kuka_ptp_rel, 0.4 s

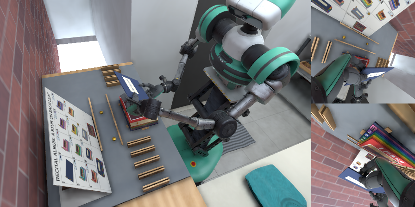R joints 3 33 -47 112 -75 -48 -74, 476 -123 154, 77 -4 63, 63 16 -76, 0, tips 15 39 124, 24 52 125, 5 53 125, -10 42 57, -22 42 52. L joints 49 12 -19 75 68 -92 84, 557 6 234, -29 -94 -18, -50 -1 86, 4, tips 13 -37 125, 22 -56 126, 6 -57 125, -10 -43 56, -22 -41 51. Torso joints 322. Base. Camera 756 578 868, -33 -59 -74, -92 38 11

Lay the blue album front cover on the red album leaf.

R: SET_little({little_x -0.6, little_y 0.7, little_z -1.6})
L: GRIP(18.8)
L: SET_thumb({thumb_x 0.8, thumb_y 8.1, thumb_z -1.0})
L: SET_index({index_x 0.8, index_y -7.2, index_z 0.0})
L: SET_middle({middle_x -0.1, middle_y -6.8, middle_z 0.0})
L: SET_ring({ring_x 0.3, ring_y 2.6, ring_z 6.5})
L: SET_little({little_x -0.5, little_y 1.2, little_z 5.4})
